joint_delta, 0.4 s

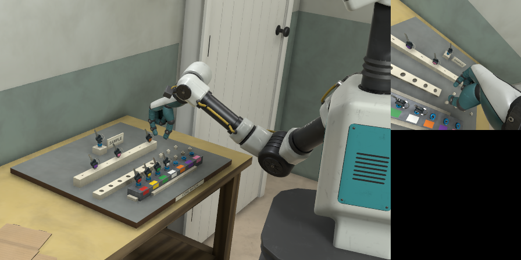R joints 31 31 93 19 -88 18, 552 -443 131, -1 0 -100, 94 -34 -1, 13, tips 15 27 124, 15 67 126, 7 43 74, -10 40 66, -21 39 59. Torso joints 342. Base. Camera 79 1024 773, 23 -90 -38, -96 -28 9

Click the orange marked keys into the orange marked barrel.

R658512216530619344500t500499500i500500500m500500500r500500500l501500499 B500500500
